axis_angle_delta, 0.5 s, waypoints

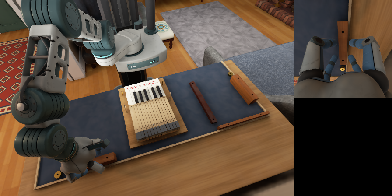R 592 -281 73, 0 0 -100, 70 -72 0, 56, tips 0 -37 158, 38 0 158, 0 38 157, -38 0 157. Base. Camera 751 -75 621, -55 11 -83, 29 96 -6

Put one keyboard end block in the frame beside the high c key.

position: 0.0 0.0 -1.4; rotation: -0.32 -0.93 0.15 0.1; gripper: 4.1; thumb: 0.0 0.8 0.0; index: -0.7 0.0 0.0; middle: 0.0 -0.7 0.0; ring: 1.0 0.0 0.0
